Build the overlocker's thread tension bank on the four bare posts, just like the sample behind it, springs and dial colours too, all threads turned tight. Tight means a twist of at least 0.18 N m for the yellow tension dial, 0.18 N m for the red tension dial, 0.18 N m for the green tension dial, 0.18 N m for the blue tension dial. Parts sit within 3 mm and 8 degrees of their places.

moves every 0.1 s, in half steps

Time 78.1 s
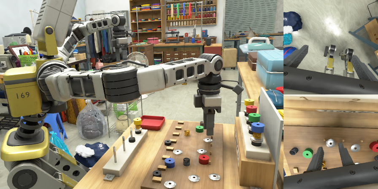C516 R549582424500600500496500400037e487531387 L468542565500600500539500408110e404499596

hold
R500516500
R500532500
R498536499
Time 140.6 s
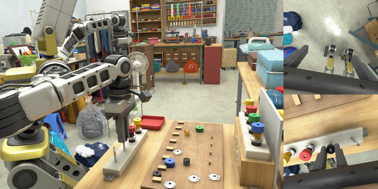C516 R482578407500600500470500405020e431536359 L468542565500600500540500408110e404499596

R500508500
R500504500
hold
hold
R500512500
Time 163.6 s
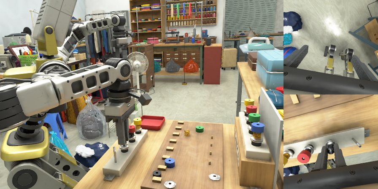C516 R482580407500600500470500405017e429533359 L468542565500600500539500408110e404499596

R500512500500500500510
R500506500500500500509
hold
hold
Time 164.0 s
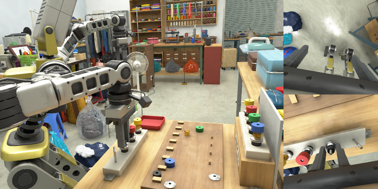C516 R482581407500600500470500405026e429533359 L468542565500600500539500408110e404499596

R500496500
R500480500e504512498
R504464501e511508499
R524452512500498500500e547504503
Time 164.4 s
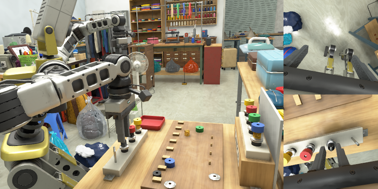C516 R483576408500600500470500405026e430534359 L468542565500600500539500408110e404499596

R548450527500496500512
R571466539
R585488545500496500500
R592498549500494500500
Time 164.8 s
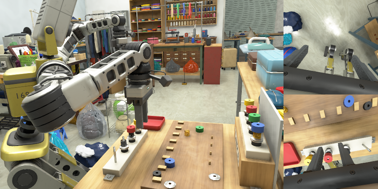C516 R499570416500600500473500404038e451535362 L468542565500600500539500408110e404499596

R591500551500494500500
R591500551500494500500
R592502549500494500500
R592504549500494497500e580508557
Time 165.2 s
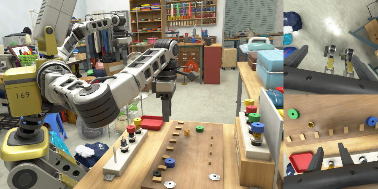C516 R519570427499600500477500403038e473539374 L468542565500600500539500408110e404499596

R592508549500494497500
R592512549500494497500
R589518546
R582528543500496497500
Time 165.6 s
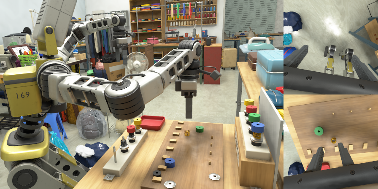C516 R538573438499600500481500402038e488540388 L468542565500600500539500408110e404499596

R570538535500496497500
R544538522
R522534508500498500500
R507522501
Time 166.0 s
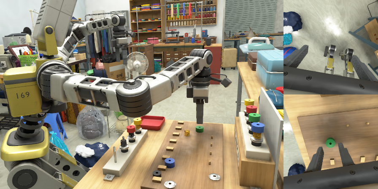C516 R546581442499600500483500402038e493542397 L468542565500600500539500408110e404499596

R503512500
R500506500500500497500
hold
hold
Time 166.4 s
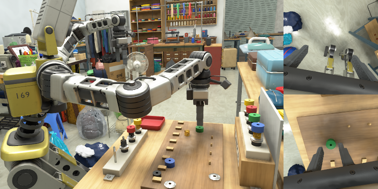C516 R546582442500600500483500401038e493543396 L468542565500600500539500408110e404499596

hold
R501514498
R501530498
R501534498
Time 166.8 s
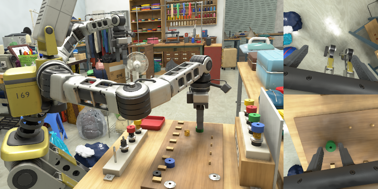C516 R546586442500600500483500401038e493544396 L468542565500600500539500408110e404499596

R501526498
R498518499
R500510500
hold
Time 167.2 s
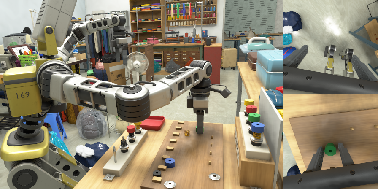C516 R546589442500600500483500401038e492546396 L468542565500600500539500408110e404499596

hold
R500500500500500500462
hold
hold
hold
